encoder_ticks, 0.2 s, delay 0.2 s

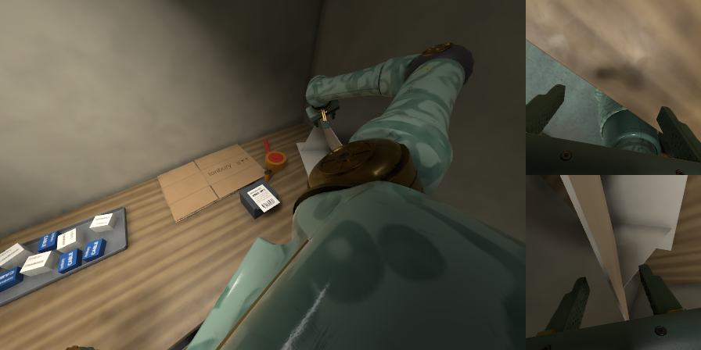R joints 53 111 -76 90 80 -74 -115, 196 -807 256, -9 -65 -76, 71 50 -50, 60. L joints 22 19 -30 114 135 164 145, 373 172 94, 0 0 -100, 0 -100 0, 110. Torso joints 443. Base. Head -60 45. Camera 76 -71 623, 35 -61 -71, -87 -50 0
2647,3310,1182,3068,2961,1207,743,60,2297,2268,1708,3341,3583,3917,3700,110,443,0,0,2048,1366,2560

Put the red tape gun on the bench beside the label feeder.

2638,3319,1291,3138,3037,1068,933,60,2298,2267,1707,3339,3582,3917,3700,110,443,0,0,2048,1366,2560
